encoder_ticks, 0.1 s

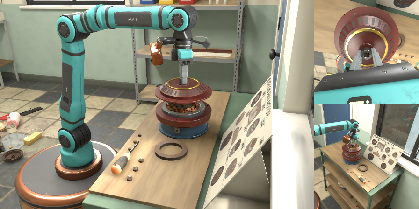R joints 20 6 81 0 92 141, 681 -221 218, 0 0 -100, 32 -95 0, 28. Base. Camera 832 -1323 620, -21 89 -41, 98 21 -4
2271,2119,2972,2045,3100,3657,28,0,0,2048

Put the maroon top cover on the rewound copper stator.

2270,2116,2999,2044,3077,3659,1,0,0,2048
